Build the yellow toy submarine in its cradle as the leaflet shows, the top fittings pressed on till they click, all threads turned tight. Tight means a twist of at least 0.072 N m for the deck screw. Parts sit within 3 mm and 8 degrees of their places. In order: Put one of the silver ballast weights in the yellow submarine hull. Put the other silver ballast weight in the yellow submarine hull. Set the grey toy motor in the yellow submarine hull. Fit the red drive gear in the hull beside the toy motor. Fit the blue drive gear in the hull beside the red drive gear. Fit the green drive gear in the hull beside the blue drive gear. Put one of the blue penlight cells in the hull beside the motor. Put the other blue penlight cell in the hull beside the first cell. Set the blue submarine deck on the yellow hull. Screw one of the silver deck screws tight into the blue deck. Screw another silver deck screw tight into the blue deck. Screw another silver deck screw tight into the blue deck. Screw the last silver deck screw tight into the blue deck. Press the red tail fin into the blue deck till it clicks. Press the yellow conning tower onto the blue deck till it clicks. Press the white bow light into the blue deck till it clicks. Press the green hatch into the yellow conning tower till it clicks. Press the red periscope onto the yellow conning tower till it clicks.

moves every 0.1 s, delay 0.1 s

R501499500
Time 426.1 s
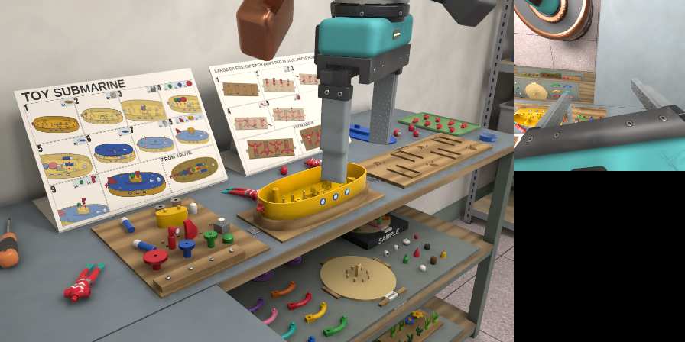C522 R526540357500600500447500415110

B504496500
B512487500
B524475499
B533465499
B537461499
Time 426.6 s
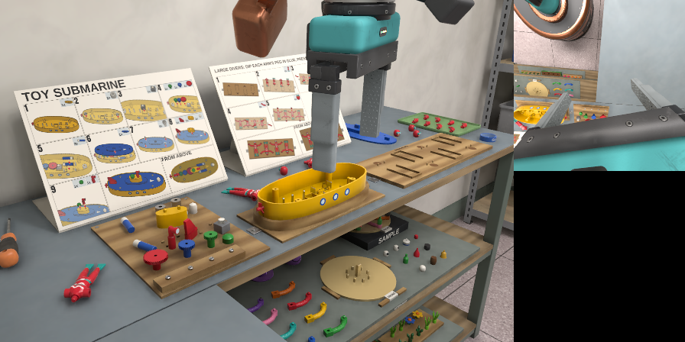C522 R525540366500600500447500415110

B535463500
B527471500
B516483500
hold
hold
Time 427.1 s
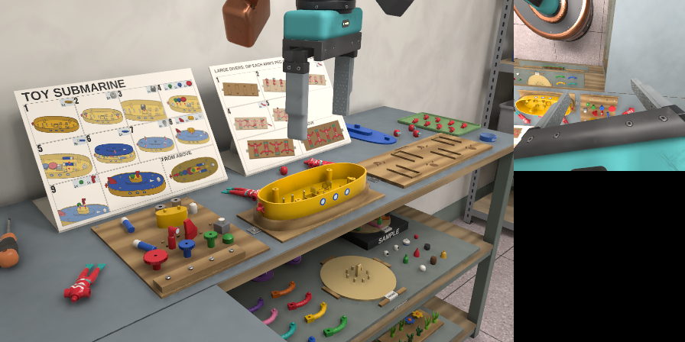C522 R521540386500600500447500415110

hold
hold
hold
hold
hold
R495501510500499500460
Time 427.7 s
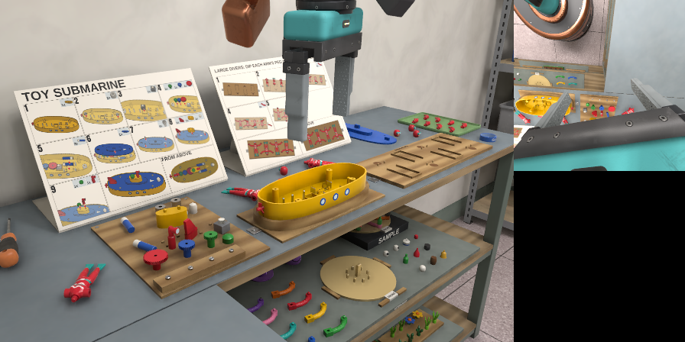C522 R521540385500600500447500415110

R488505521500497500460
R478512535500493500460
R473518543500489500460
R470522548500486500466
R470524549500484501500
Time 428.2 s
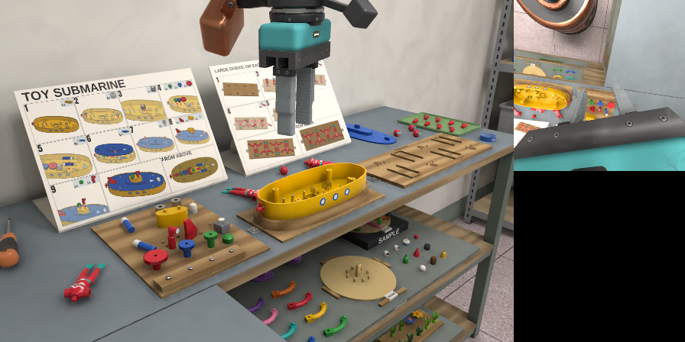C522 R512545398501600500456500410035

R470526548500482501500
R470528548501481501500
R470529547501480500500
R470530547501480500500
R471530547500479500500
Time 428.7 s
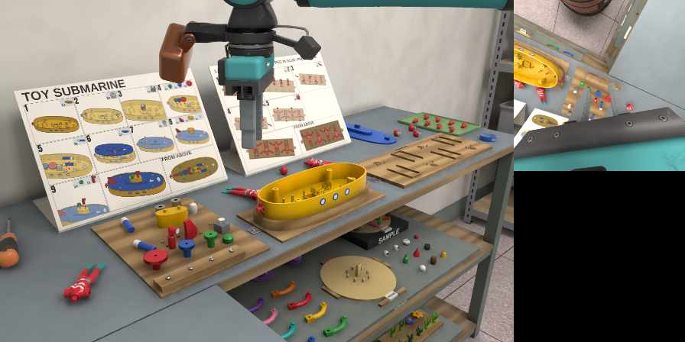C522 R498558419501600500483500401032

R471530547500479501500
R471530546500479501500
R471531546500479501500
R472531546500479501500
R472532546501479501500
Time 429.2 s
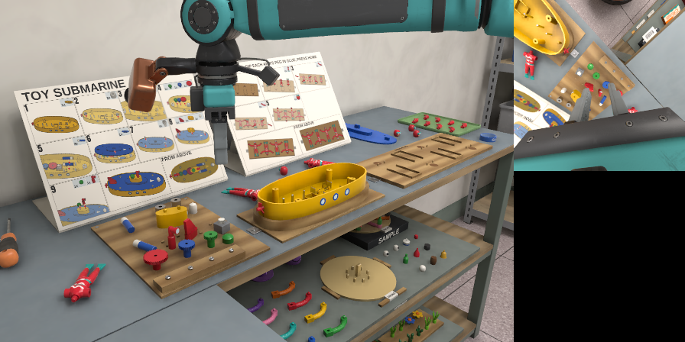C522 R484572439500600499516499401032

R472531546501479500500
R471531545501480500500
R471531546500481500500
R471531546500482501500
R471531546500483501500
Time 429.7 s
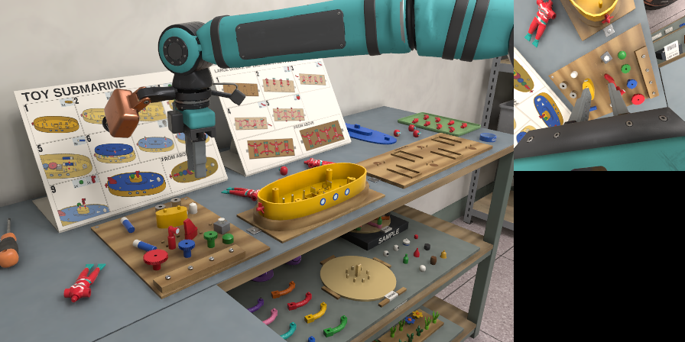C522 R470586460500600500546500411032

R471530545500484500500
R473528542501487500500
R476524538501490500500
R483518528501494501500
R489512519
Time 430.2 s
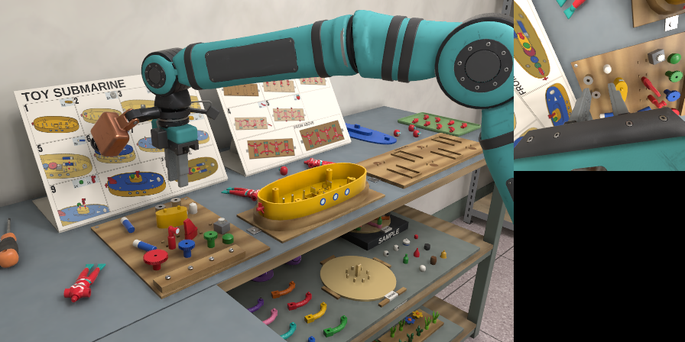C522 R457600479500600500564500423032

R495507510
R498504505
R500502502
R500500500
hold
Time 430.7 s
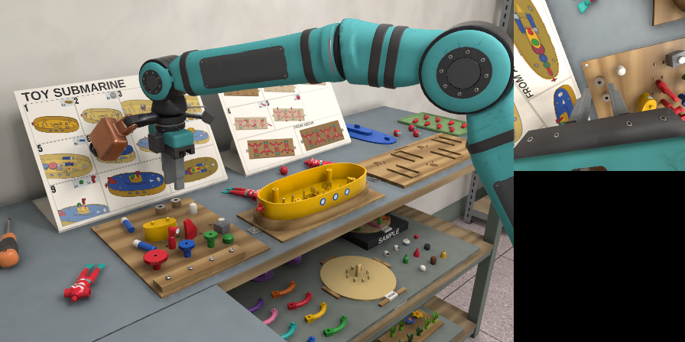C522 R455603483500600500565500424032

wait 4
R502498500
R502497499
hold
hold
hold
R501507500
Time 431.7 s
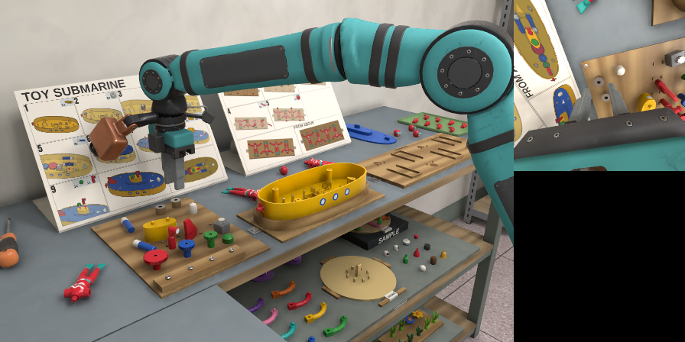C522 R455603482500600500565500424032

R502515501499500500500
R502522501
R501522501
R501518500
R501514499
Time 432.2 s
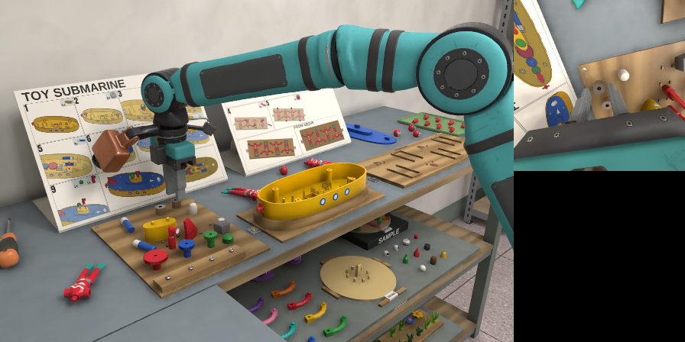C522 R455610483500600499565500424032

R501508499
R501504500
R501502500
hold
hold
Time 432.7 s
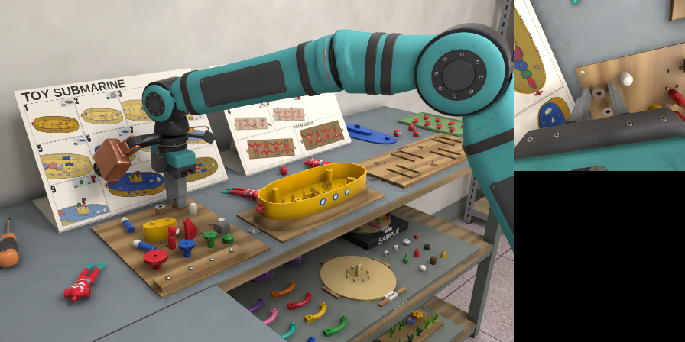C522 R455614483500600499565500424032

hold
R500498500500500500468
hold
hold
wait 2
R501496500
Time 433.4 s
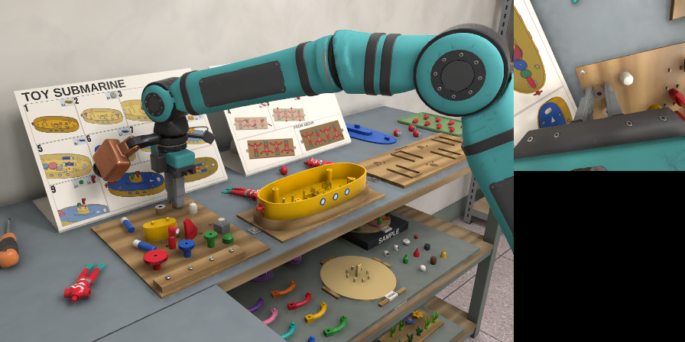C522 R455614483500600499565500424021

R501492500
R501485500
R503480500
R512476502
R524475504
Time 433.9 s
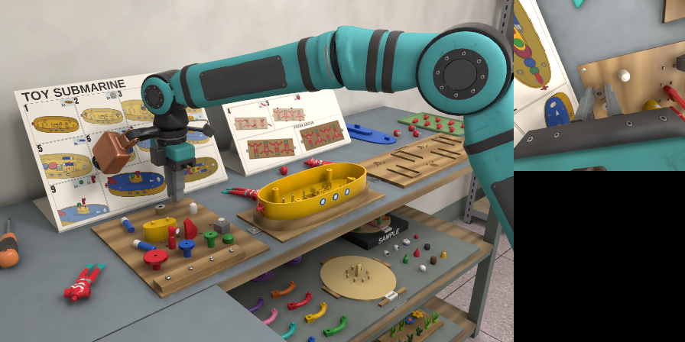C522 R456609483500600499565500424021

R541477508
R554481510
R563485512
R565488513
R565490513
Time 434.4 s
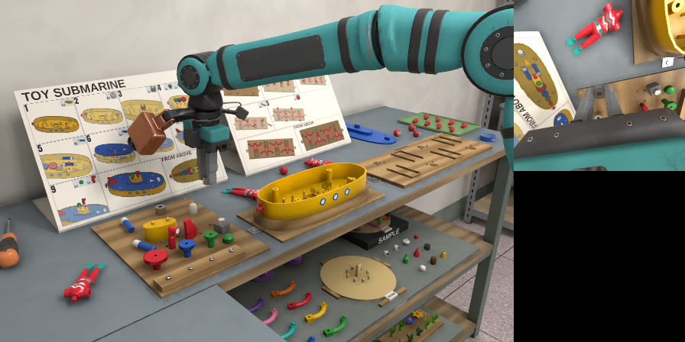C522 R476601487499600499565500424021

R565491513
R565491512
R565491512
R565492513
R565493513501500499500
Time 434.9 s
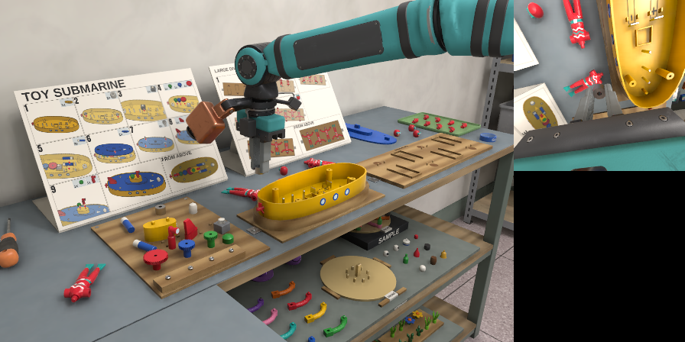C522 R505597493499600499565500424021

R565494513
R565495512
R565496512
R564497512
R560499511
